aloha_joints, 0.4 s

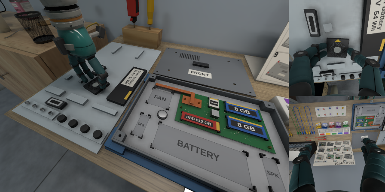R joints 150 92 -101 89 -61 115 119, 398 -388 484, 0 0 -100, 0 100 0, 126, tips 0 -75 146, 12 74 147, -12 74 147. L joints 78 77 -89 125 -107 65 -33, 357 266 21, -1 0 -100, -22 -98 0, 52, tips 0 35 145, 12 -34 146, -12 -34 147. Torso joints 454. Base. Head 22 49. Camera 179 29 237, 61 24 -75, 37 -93 0
[1.365, 1.348, -1.552, 2.178, -1.874, 1.127, -0.579, 0.41, 0.000, 0.035, 0.145, 0.012, -0.034, 0.146, -0.012, -0.034, 0.147, 2.611, 1.608, -1.768, 1.557, -1.064, 2.006, 2.082, 1.00, 0.000, -0.075, 0.146, 0.012, 0.074, 0.147, -0.012, 0.074, 0.147, 0.454, 0.000, 0.000, 0.000, 0.379, 0.851]

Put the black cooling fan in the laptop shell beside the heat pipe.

[1.363, 1.348, -1.552, 2.178, -1.877, 1.126, -0.578, 0.33, 0.000, 0.031, 0.145, 0.012, -0.029, 0.146, -0.012, -0.029, 0.147, 2.611, 1.609, -1.768, 1.557, -1.063, 2.006, 2.082, 1.00, 0.000, -0.075, 0.146, 0.012, 0.074, 0.147, -0.012, 0.074, 0.147, 0.454, 0.000, 0.000, 0.000, 0.379, 0.851]
